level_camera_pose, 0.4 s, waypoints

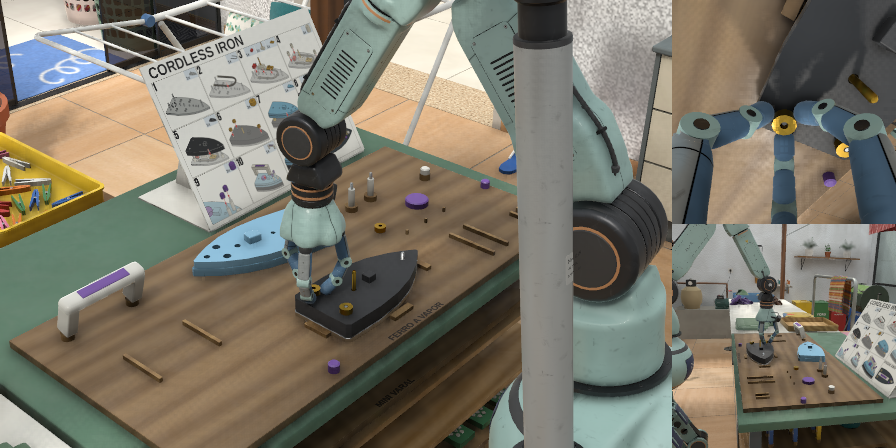R -34 849 1272, 0 100 0, 71 0 -70, 20, tips 0 -18 147, 15 9 147, -16 9 147. Base. Camera 912, 0 50 86, 100 0 0
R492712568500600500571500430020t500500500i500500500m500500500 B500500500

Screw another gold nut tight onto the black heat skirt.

R492712568500600500556500417000t500508497i489493495m510493495
